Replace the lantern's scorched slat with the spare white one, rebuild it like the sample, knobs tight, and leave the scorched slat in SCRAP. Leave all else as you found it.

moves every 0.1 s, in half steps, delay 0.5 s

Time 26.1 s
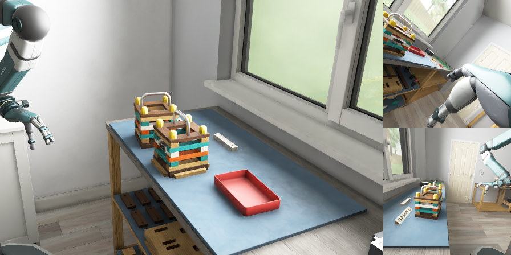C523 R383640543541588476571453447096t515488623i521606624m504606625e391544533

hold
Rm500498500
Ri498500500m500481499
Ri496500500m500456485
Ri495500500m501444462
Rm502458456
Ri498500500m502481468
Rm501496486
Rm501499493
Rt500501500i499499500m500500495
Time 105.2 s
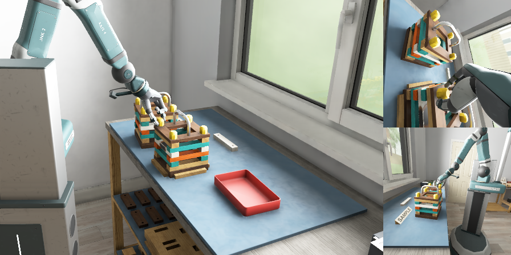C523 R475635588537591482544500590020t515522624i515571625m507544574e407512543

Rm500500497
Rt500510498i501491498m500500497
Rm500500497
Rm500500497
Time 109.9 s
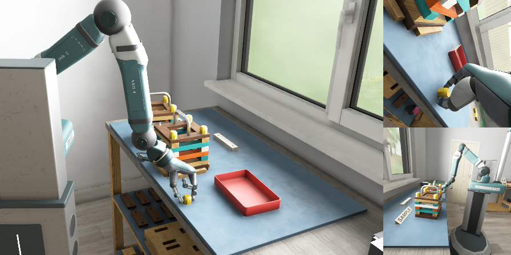C523 R502672519519591462589500545015t515526624i515566625m507545563e449537524

hold
hold
R500478500
R500454500
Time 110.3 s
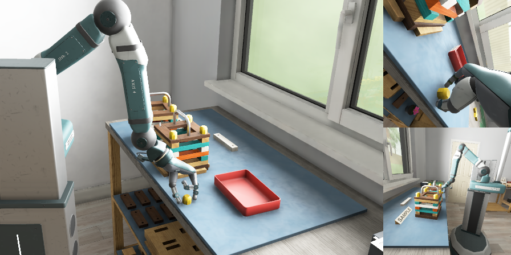C523 R502672519519591462589500545022t515521624i515573625m507543571e449537524

R500428500m500500501
R500412500
R501400502
R502400508500498500500i500499500
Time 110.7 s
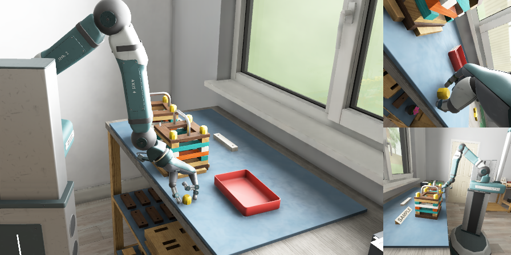C523 R502672519518591462589500545023t515521624i515573625m506543574e449537524

R507404526501494502500t501504499i500495499m500500499
R514414547502490504500t501500500i500499500m500501500
R521434568500484504500t501504500i500496500m500500499
R521452584500480504500t500498500i500501500m500500501
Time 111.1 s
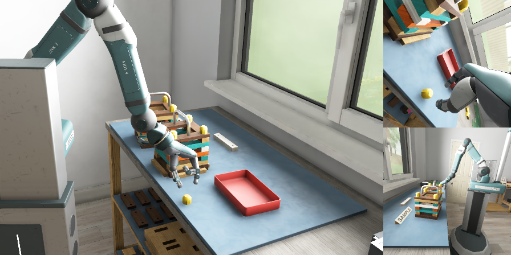C523 R502655520519591462589500545023t515521624i515573625m506543574e437526525

R520462594501480506500t500503500i500496499m500500499
R516464601501480506500t499500500i500501500m500500501
R510466602501480506500
R506468602500480504500
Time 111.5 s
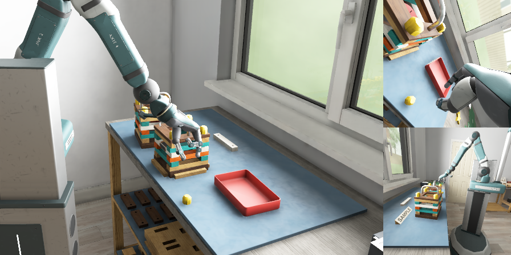C523 R504635527520591464587501550020t515522624i516571625m506544574e420515527

R502468604500480504500
R498468604500480504500
R492468602500480504500
R490468602500482504500
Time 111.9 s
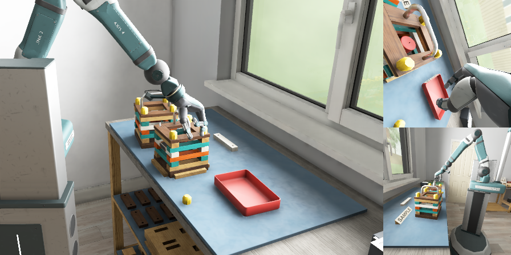C523 R508627547521592467578505562018t515524624i516570625m506543574e416514532

R485468602500482504500
R481470602498480505500
R476476602498480505500
R473490597500482504500
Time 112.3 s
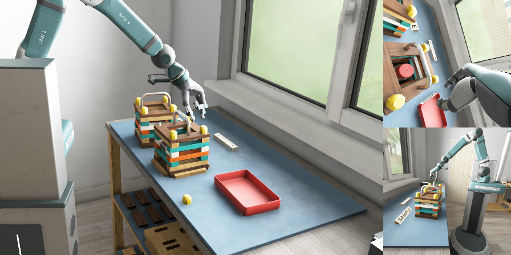C523 R508620568522593470567508574019t515523624i516571625m506543574e414513537

R478530569499488503500
R487568539501494502500
R495570516
R497552506
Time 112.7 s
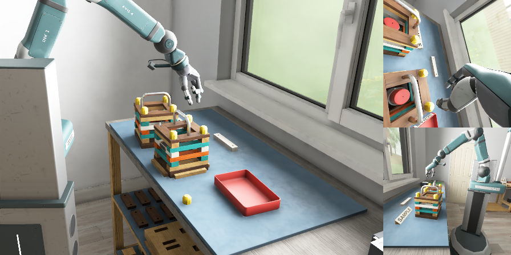C523 R505613589523593472555511582019t515523624i516571625m506543574e413514542

R496526502
R497510499
hold
hold
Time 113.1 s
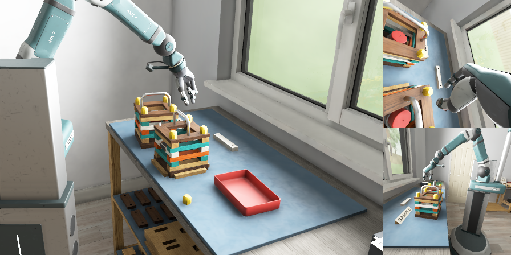C523 R502622601523594474549512586019t515523624i516571625m506543574e417517548

R504502500510524510500
R508504498521548522500
R509508495526558527500
R506510494525560525500t500499500
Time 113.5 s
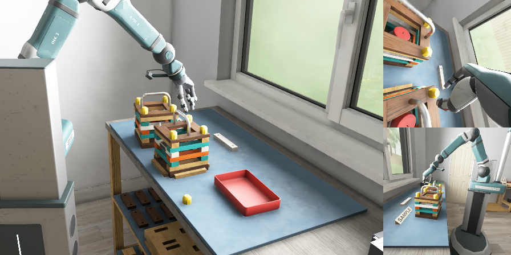C523 R501627601523594474549512586019t515523624i516571625m506543574e420519550

R505512493526560522500t501505499i500494499m500500499
R505514493528560519500t500499500i499500500m500501500
R502518492533560514500t501509499i501491499m500500498
R501522490535560510500t500498501i500501501m500500501
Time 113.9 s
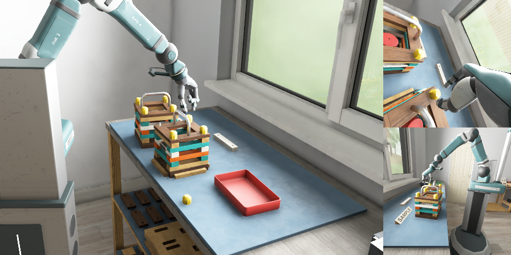C523 R502628601508598480566510574019t515523624i516571625m506543574e421519551

R501524490535560510500t500498501m500500501
R500524491534554509500t500501501i499497501m500500501
R501516493521534505500t500504500
Rt500501500i500493500
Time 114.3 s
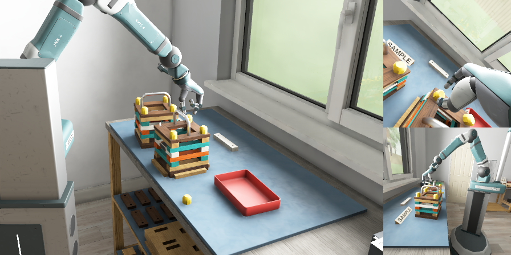C523 R502631601488599502591511540016t515525624i515569625m506544574e424521550

Rt500507499i501492498
R500500500500500500500t502520494i503481493m500500497
Rt503532488i505471487
Rt504535486i506469485m500500497
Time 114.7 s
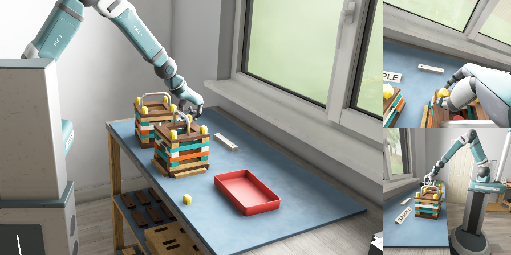C523 R502635600488594532599512503014t515526625i515567626m506543574e425521550

Rt504535486i506468485m500500497
Rm500500497
Rm500500497
R501500502497496499500m500500497
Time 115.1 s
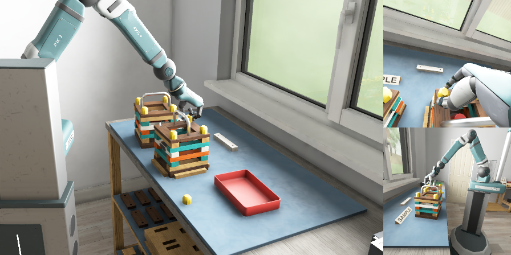C523 R502636600488593533599512501012t515527624i516563626m506544573e425521549

R502498504483476498500
R502498508469454497500m500500497
R501498511465442494500
R499498510466440491500t502535486m500500497
R498500508468438488500
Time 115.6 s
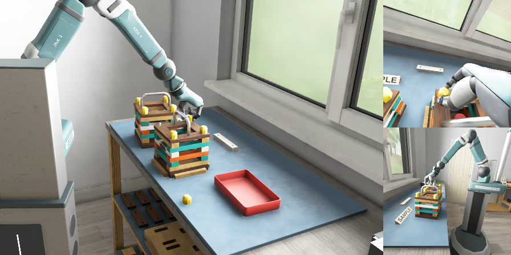C523 R502636600488594533599512501011t515527624i515562625m506544569e425521549

R496500509471438484500
R495500507473438480500m500501498
R494500506474438478500t500527491i504476490m500501499
R491500505476440472500t500509498i502491498
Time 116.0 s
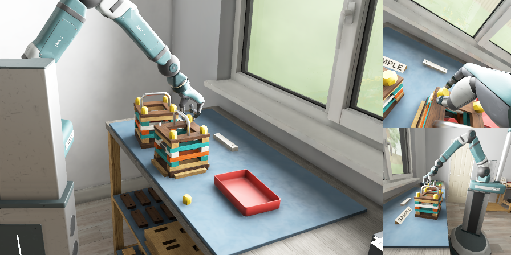C523 R502636601485598512596512527011t517527625i515562625m506544566e426522551

R493502504482452476500t500499500i500501500m500499501
R502500499504506503500t500497500i500503500
R509498495526566531500t500495500i500505500
R511500492542596539500t499495499i500506499m500500502
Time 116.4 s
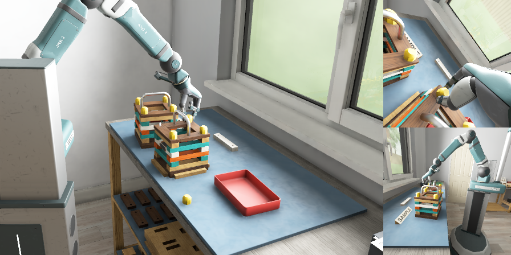C523 R502636601498599485576512564011t517527625i515562625m507544563e426523553

R508500489547602531500t498507500i501495500m500500511
R501500486555600522500t498507500i500495500
R499500487552586512500t499511500i500495500
R501500497511518503500t500507498i500494498
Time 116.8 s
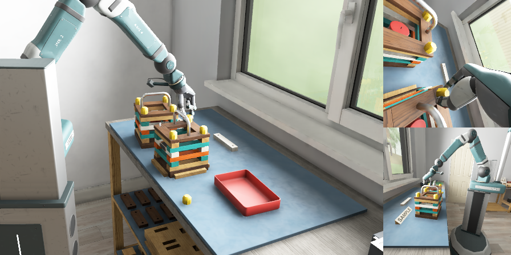C523 R502635601514596477559511580014t517525625i515565626m507544563e425522553

R502498508464444492500t503518494i503481493m500500498
R501500513446406481500t504529489i506470487m500500497
R495498512449398473500t503526491i505475490m500500498
R490500510453398464500t499509498i501493498m500500501
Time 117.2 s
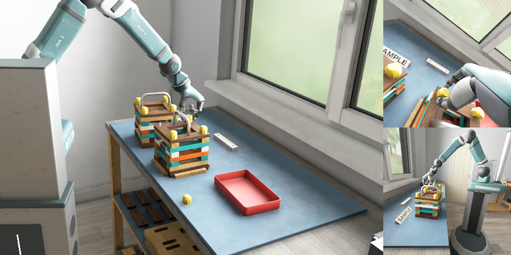C523 R502636601485598514596511525014t515526625i516565626m507543572e426522551

R489500508464412463500t498499500i499503500m500500502
R497500504493482492500t499497500i497505500m500500502
R507500496523558526500t499496500i498506500
R511500492541594537500t500497500
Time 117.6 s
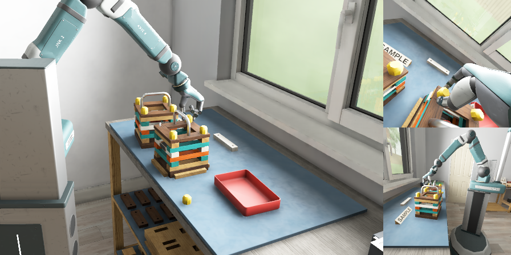C523 R502636601488599499589511544011t516527624i515563625m507544573e427523552

R509498491548602533500t500507500i499496500
R502500487554602523500t500507500i500490500
R499502487551586513500t500504500i500495500
R500500496510518501500t501504499i500499500
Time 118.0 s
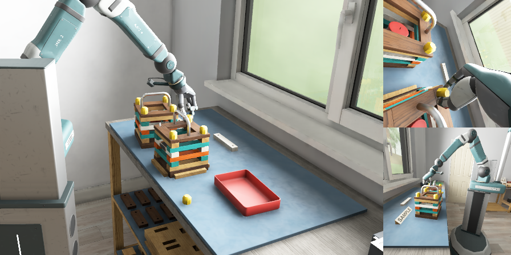C523 R502635601514596477559511580015t515525625i516566625m507544574e425522553

R502498508466444491500t502516496i502488496m500500499
R501498513446406481500t503527490i505475490m500500497
R495500512449398473500t502525492i504478492m500500498
R491500509453398464500t500508498i500494498m500499500
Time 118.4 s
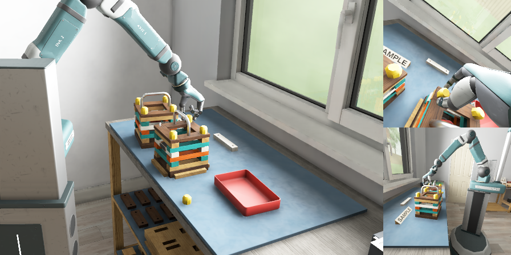C523 R502636601485598514596511524014t514526625i515565626m507544574e426522551

R489500508459406459500t499498500i497503500m500500502
R491500505476440472500t499496500i498505500
R496500502492478489500t499495500i499506501
hold
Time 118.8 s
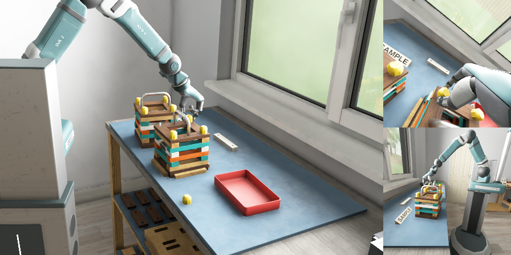C523 R502636601488599499589511544012t516527625i516563625m507544573e427523552

Rt500498500i500503500
R500500500503508505500t500501500
R506498499516542521500i500500499
R511498496532578537500
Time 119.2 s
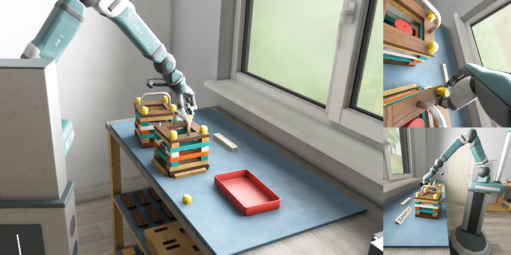C523 R502636601522594474550512586015t516525625i515566625m507544574e424522553

R511498492542596539500
R508498489547602531500t500506499i500495500
R502500487555602522500i501489501
R499502487552586512500t500503500
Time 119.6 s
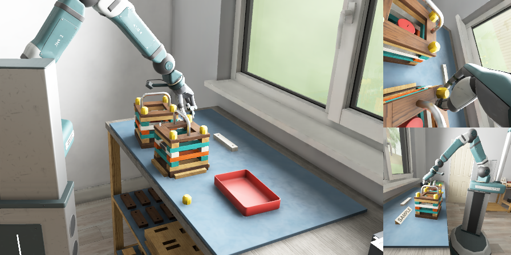C523 R502636601522594474550512586020t515522625i515571626m507544574e424522553

R501500497510516501500t501510498i501494498m499500499
R502498508464442492500t503526491i504480490m500500497
R498498513447406483500t504539482i506467481
R495498512449398473500t503532487i505472487m500500498
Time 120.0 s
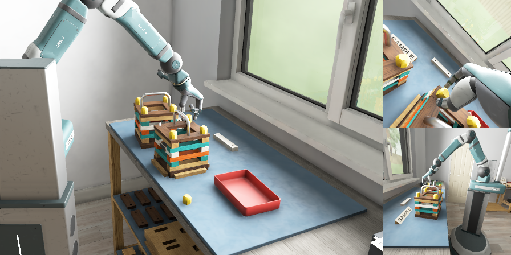C523 R502635601487599501590512541018t515524625i515569625m507544574e427523552

R492498511455398463500t500510498i500491498m500500501
R491500509463412461500t500497500i499502501m500500502
R499498503492482490500t499495500i500504501
R508498498523556526500t499495500i500505501
